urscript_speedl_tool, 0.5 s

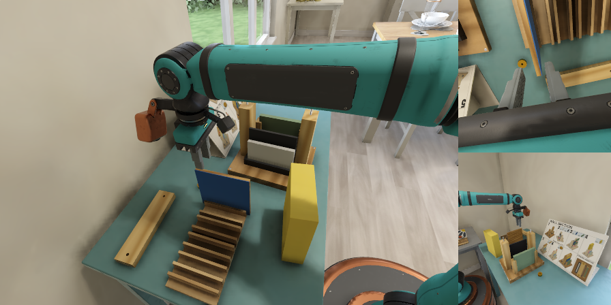R -93 380 401, 0 100 1, -34 1 -94, 30. Camera 581, -5 67 74, 100 7 0

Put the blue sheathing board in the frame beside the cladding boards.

speedl(in_tool([-0.001, -0.001, 0.002, 0.00, 0.00, 0.00]), a=5)
rq_move(185)
